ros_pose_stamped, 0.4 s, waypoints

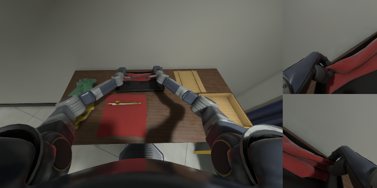R 732 -115 44, 41 5 -91, 91 4 41, 0, tips 15 42 123, 21 56 125, 4 55 124, -12 51 122, -27 53 109. L 720 149 38, 41 -2 -91, -91 -3 -41, 1, tips 16 -43 122, 20 -59 124, 4 -59 124, -12 -56 122, -28 -58 109. Base. Head 0 57. Camera 105 0 673, 54 0 -84, 0 -100 0
right_pose: {position: {x: 0.7318, y: -0.1154, z: 0.0435}, orientation: {x: 0.674, y: 0.708, z: 0.164, w: 0.135}}
right_gripper: {position: 0.0000}
right_thumb: {thumb_x: 0.0152, thumb_y: 0.0417, thumb_z: 0.1230}
right_index: {index_x: 0.0213, index_y: 0.0557, index_z: 0.1251}
right_middle: {middle_x: 0.0040, middle_y: 0.0555, middle_z: 0.1242}
right_ring: {ring_x: -0.0125, ring_y: 0.0507, ring_z: 0.1215}
right_little: {little_x: -0.0270, little_y: 0.0528, little_z: 0.1095}
left_pose: {position: {x: 0.7202, y: 0.1490, z: 0.0380}, orientation: {x: -0.700, y: 0.683, z: -0.160, w: 0.139}}
left_gripper: {position: 0.0012}
left_thumb: {thumb_x: 0.0159, thumb_y: -0.0427, thumb_z: 0.1218}
left_index: {index_x: 0.0205, index_y: -0.0589, index_z: 0.1244}
left_middle: {middle_x: 0.0041, middle_y: -0.0591, middle_z: 0.1244}
left_ring: {ring_x: -0.0123, ring_y: -0.0563, ring_z: 0.1216}
left_little: {little_x: -0.0276, little_y: -0.0578, little_z: 0.1094}
base: {forward: 0.0000, left: 0.0000, turn_left: 0.000}
head: {pan: 0.002, tilt: 0.999}

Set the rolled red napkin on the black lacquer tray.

right_pose: {position: {x: 0.7161, y: -0.1158, z: 0.0450}, orientation: {x: 0.668, y: 0.703, z: 0.186, w: 0.159}}
right_thumb: {thumb_x: 0.0160, thumb_y: 0.0503, thumb_z: 0.1200}
right_index: {index_x: 0.0210, index_y: 0.0489, index_z: 0.1231}
right_middle: {middle_x: 0.0041, middle_y: 0.0535, middle_z: 0.1234}
right_ring: {ring_x: -0.0125, ring_y: 0.0516, ring_z: 0.1216}
right_little: {little_x: -0.0270, little_y: 0.0527, little_z: 0.1095}
left_pose: {position: {x: 0.7037, y: 0.1494, z: 0.0385}, orientation: {x: -0.694, y: 0.677, z: -0.182, w: 0.161}}
left_gripper: {position: 0.0000}
left_thumb: {thumb_x: 0.0158, thumb_y: -0.0470, thumb_z: 0.1204}
left_index: {index_x: 0.0203, index_y: -0.0549, index_z: 0.1232}
left_middle: {middle_x: 0.0042, middle_y: -0.0579, middle_z: 0.1239}
left_ring: {ring_x: -0.0123, ring_y: -0.0562, ring_z: 0.1216}
left_little: {little_x: -0.0274, little_y: -0.0585, little_z: 0.1094}
base: {forward: 0.0000, left: -0.0001, turn_left: 0.000}
